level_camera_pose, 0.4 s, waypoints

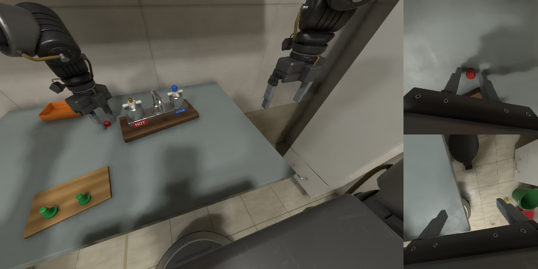R 250 224 367, 0 100 0, 95 0 31, 110. L -355 323 385, 1 100 0, 27 0 96, 40. Base. Head -18 45. Camera 342, 0 71 70, 100 0 0
R563556342500600500595500531110 L411581346501600500527500596040 B500500500 E500500

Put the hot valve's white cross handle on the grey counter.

L440552345500600500527500596052
